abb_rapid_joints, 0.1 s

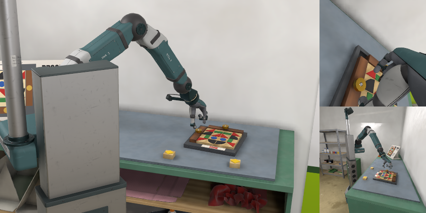R joints 80 54 88 0 -15, 179 -649 82, -15 -7 -99, 38 -93 0, 39, tips 15 9 117, 15 83 116, 6 43 74. Torso joints 710. Base. Camera -1351 439 821, 82 -47 -33, -50 -87 2
MoveAbsJ [80.1,53.6,88.1,0.0,-15.3], vmax, fine, tool0;
g_MoveTo 38.7;
Set_thumb [15.1,9.4,116.6];
Set_index [15.0,83.0,115.8];
Set_middle [6.2,43.3,74.3];
Set_torso [709.6];
Set_base [0.0,0.0,0.0];

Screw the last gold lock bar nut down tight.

g_MoveTo 37.1;
Set_thumb [15.1,11.4,115.6];
Set_index [15.0,82.0,115.8];
Set_middle [6.1,43.5,73.8];
